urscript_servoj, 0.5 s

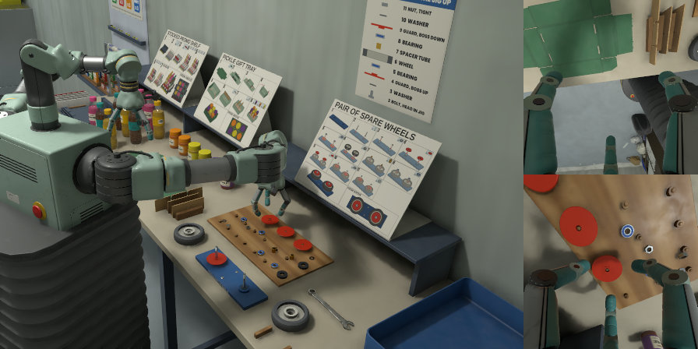R joints 87 39 -101 70 -115 93 86, 594 -306 57, -1 0 -100, -14 99 0, 68, tips 0 -42 147, 37 21 146, -36 21 146. L joints 108 40 -95 104 -113 114 -64, 479 193 249, 0 0 -100, 0 -100 0, 142, tips 0 82 147, 71 -41 147, -71 -41 147. Torso joints 410. Base. Camera -640 -1026 923, 76 46 -46, 54 -84 4
servoj([1.5212, 0.6783, -1.7576, 1.2283, -2.0112, 1.6171, 1.4937]) # right
rq_move(132) # right
set_thumb([0.000, -0.042, 0.147]) # right
set_index([0.037, 0.021, 0.146]) # right
set_middle([-0.036, 0.021, 0.146]) # right
servoj([1.8783, 0.6997, -1.6494, 1.8213, -1.9761, 1.9944, -1.1098]) # left
rq_move(0) # left
set_thumb([0.000, 0.082, 0.147]) # left
set_index([0.071, -0.041, 0.147]) # left
set_middle([-0.071, -0.041, 0.147]) # left
set_torso([0.410])
set_base([0.000, 0.000, 0.0000])

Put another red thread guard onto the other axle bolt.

servoj([1.4820, 0.6456, -1.7510, 1.1545, -2.0095, 1.5784, 1.4741]) # right
set_thumb([0.000, -0.043, 0.147]) # right
set_base([0.000, 0.000, -0.0001])
